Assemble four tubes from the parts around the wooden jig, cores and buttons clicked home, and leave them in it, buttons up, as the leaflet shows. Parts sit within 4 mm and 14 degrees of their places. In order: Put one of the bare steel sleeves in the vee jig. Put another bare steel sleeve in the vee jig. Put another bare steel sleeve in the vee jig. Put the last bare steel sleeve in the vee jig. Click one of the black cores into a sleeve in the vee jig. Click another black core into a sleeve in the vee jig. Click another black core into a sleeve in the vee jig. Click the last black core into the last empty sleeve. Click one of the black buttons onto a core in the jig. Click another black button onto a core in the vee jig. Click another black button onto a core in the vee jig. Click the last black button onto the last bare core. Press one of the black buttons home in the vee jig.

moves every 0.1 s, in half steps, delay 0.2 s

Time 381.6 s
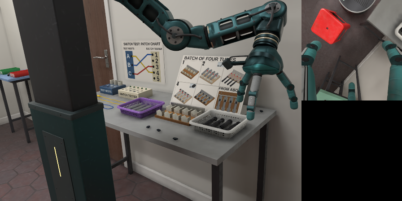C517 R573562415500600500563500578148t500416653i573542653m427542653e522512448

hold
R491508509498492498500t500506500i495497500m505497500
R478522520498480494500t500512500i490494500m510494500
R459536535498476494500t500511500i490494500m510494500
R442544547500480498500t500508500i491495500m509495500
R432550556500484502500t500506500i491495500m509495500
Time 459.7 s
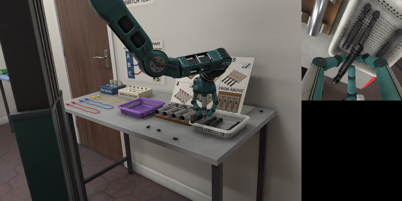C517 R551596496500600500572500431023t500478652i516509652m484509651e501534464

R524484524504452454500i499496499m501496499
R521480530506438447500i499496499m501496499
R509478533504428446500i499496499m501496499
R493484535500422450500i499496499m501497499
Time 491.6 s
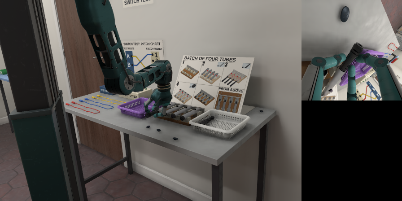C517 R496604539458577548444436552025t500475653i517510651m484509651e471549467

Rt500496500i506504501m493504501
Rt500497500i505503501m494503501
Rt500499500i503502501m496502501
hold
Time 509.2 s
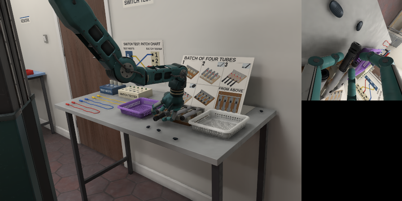C517 R505604530450568553451427547043t500470653i525515652m474515652e472539471

R493504507457496459500
R491504509445496446500
R489502511441498441500
R489502511443500442500
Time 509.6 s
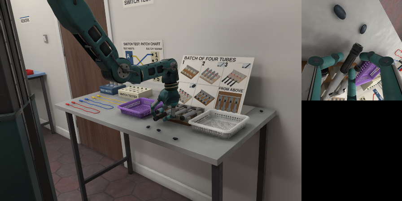C517 R505606530466588534437452561043t500470653i526515652m474515652e468540475

R493502509456500453500
R497500506469500468500t500503500i498499500m502499500
R498500500485500483500t500509500i493496500m507496500
Rt500512500i490494500m510494500
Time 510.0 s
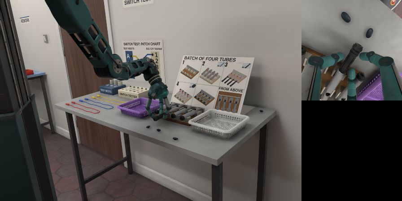C517 R504607531504600496428505569042t500471653i525515652m475515652e458536488

Rt500502499i498499499m502499499
R500500500t500503498i496498498m504498498
hold
Rt500505499i495497499m504498499
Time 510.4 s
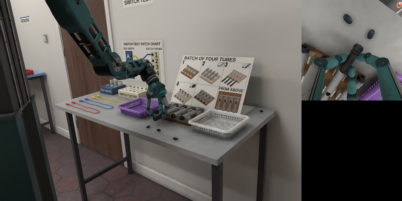C517 R504606530506600494428509569029t500477653i520511652m481511652e458536489

Ri496498499
R500500500500500502500
R502498500507500507500t500505498
R502498498517500517500i498499499
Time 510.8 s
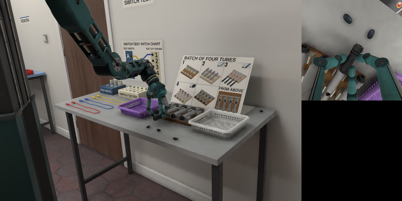C517 R504607531506600494428508569024t500478653i517510651m483510651e458536489

R503498494526500528500
R505498492533500535500
R507498493537500539500
R508498495535500537500
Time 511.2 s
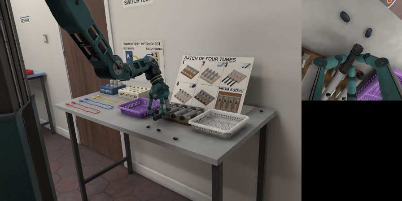C517 R504606530491599508428488568024t500478652i517510651m483510651e460538485

R506498496526500528500
R504498496520500518500
R502498498511500509500
Rt500504499i499498500m500499500
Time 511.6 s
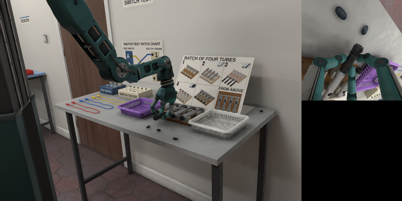C517 R505606530468590530435456562024t500478652i517510651m483510651e465539477

Rt500501500i500499500
Rt500499500i501500500m499500500
Ri501501500m499501500
Rt500498500i502501500m498501500
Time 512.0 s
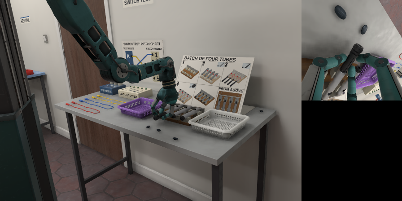C517 R505605530466588533436453561025t500477653i518510651m483510651e466540476

Ri503502500m497502500
Rt500495499i505503500m495503500
Rt500495500i506503501m494504501
Rt500496500i505503501m495503501
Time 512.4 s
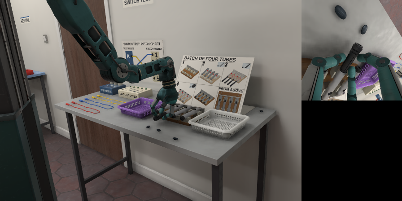C517 R505605530466588533436453561032t500474653i521512651m480512651e466540476

Rm496502501
hold
hold
R498502502491500493500
R496502504482500481500
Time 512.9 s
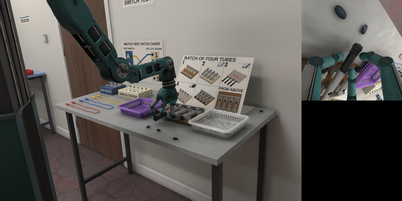C517 R505605530466588533436453561042t500470653i525515652m475515652e466540476

R493502507471500470500
R491502509463500461500
R493504509458500457500
R495504506461500461500
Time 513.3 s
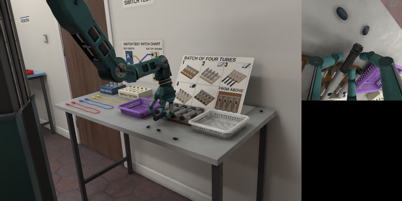C517 R505606530481596518430474567043t500470653i525515652m474515652e462539482

R497502506471500468500
R496500504480500478500t500504500i498499500m502499500
Rt500509500i493496500m507496500
Rt500512500i490494500m510494500
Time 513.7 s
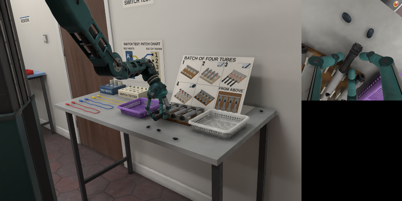C517 R504607531507600493428510569043t500470653i525515652m474515652e458535491

R500500498500500500500t500503499i498499499m503499499
Rt500503498i497498498m503498498
hold
Rt500506498i494497498m504497498
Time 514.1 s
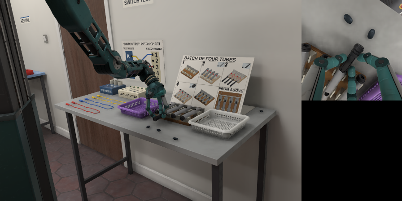C517 R504607531510599491428514568027t500478653i520511653m482511652e458535491

Rm504498499
R500500500502500502500
R502500498509500511500i497498499m502499500
R504498496520500520500
